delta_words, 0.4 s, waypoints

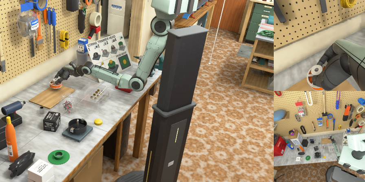R -445 1039 1846, -71 66 -26, -35 0 94, 16, tips 19 32 148, 21 80 150, 8 54 76, -13 51 67. Base. Camera 1128, 5 50 86, 100 -10 0

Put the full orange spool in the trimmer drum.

R right 38 up 126 near 86 ccw 5 close 15t502517496i502483496m500499500r500500500 B500500500
